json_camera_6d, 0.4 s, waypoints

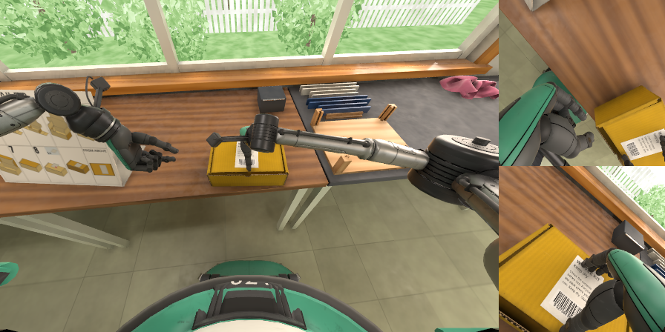R -10 -42 548, -5 55 83, -15 -83 54, 96, tips 15 -9 124, 21 102 125, 4 103 125, -13 103 121, -28 102 103. L -213 -31 454, 86 18 48, 49 -57 -66, 10, tips 15 -29 124, 15 -64 126, 7 -44 74, -10 -40 66, -21 -39 59. Base. Head 0 48. Camera 1296, 0 -58 -82
{"right": {"position": [-0.010, -0.042, 0.548], "rotation": [-0.987, 0.100, -0.123, -0.150, -0.829, 0.539], "gripper": 0.096, "thumb": [0.015, -0.009, 0.124], "index": [0.021, 0.102, 0.125], "middle": [0.004, 0.103, 0.125], "ring": [-0.013, 0.103, 0.121], "little": [-0.028, 0.102, 0.103]}, "left": {"position": [-0.213, -0.031, 0.454], "rotation": [-0.151, -0.801, 0.580, 0.491, -0.570, -0.659], "gripper": 0.010, "thumb": [0.015, -0.029, 0.124], "index": [0.015, -0.064, 0.126], "middle": [0.007, -0.044, 0.074], "ring": [-0.010, -0.040, 0.066], "little": [-0.021, -0.039, 0.059]}, "base": [0.000, 0.000, 0.000], "head": [-0.001, 0.839]}

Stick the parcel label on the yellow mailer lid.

{"right": {"position": [-0.005, -0.050, 0.533], "rotation": [-0.988, 0.098, -0.124, -0.150, -0.820, 0.553], "gripper": 0.096, "thumb": [0.016, -0.013, 0.123], "index": [0.021, 0.106, 0.124], "middle": [0.005, 0.100, 0.127], "ring": [-0.013, 0.107, 0.121], "little": [-0.028, 0.105, 0.102]}, "left": {"position": [-0.219, -0.033, 0.450], "rotation": [-0.150, -0.801, 0.580, 0.499, -0.567, -0.655], "gripper": 0.022, "thumb": [0.015, -0.019, 0.124], "index": [0.015, -0.075, 0.126], "middle": [0.006, -0.043, 0.074], "ring": [-0.010, -0.039, 0.065], "little": [-0.021, -0.039, 0.059]}, "base": [0.000, 0.000, 0.000], "head": [-0.003, 0.839]}
